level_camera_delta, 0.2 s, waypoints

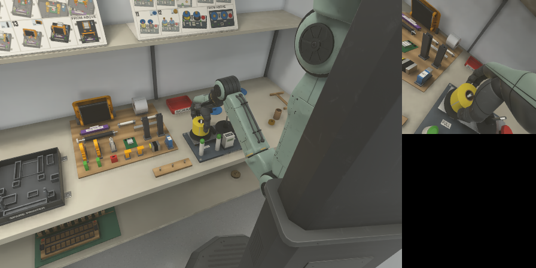R 38 648 798, 0 100 0, -43 0 90, 65, tips 20 12 149, 31 96 150, 8 97 150, -13 52 67. Base. Camera 747, 4 67 75, 100 -6 0

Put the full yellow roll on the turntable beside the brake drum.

R500502500500500500485t501516499i499491499m500493499r500500500 B500500500
